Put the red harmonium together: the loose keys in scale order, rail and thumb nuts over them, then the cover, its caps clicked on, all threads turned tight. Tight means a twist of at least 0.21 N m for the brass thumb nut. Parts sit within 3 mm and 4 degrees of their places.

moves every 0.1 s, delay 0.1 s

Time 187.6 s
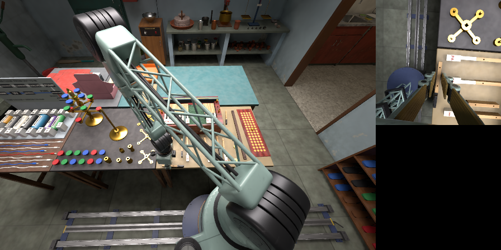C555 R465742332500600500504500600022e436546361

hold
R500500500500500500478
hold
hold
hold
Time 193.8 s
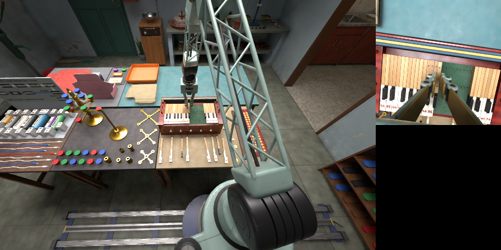C555 R501707442500600500600500503017e513518390

hold
R500496500
R500491499
R499485497
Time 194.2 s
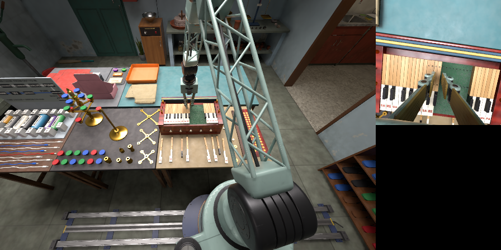C555 R501706442500600500600500503022e513517390

R496483492
R490488481
R484495469
R477499459
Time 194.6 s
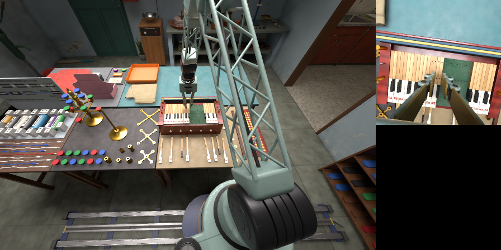C555 R498701437500600500600500502022e512511386

R474500452
R473501450
R474502450
R473503450
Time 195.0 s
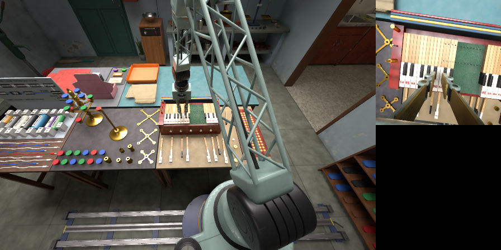C555 R487701418500600501600500503022e502506379

R473504450
R474509451
R475515452
R477524456
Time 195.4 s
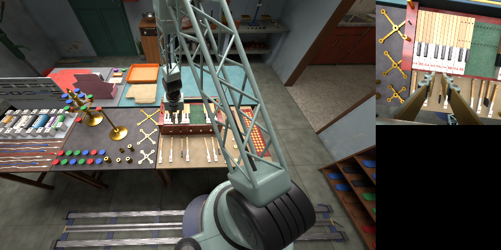C555 R475705394500600501600500503022e486505372

R479532461
R484542468
R488548477
R493549487
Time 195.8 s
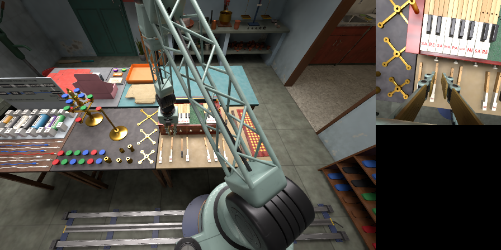C555 R469718381500600500600500503022e475513372

R495545494
R499534497500500501500
R500522499
R500510500
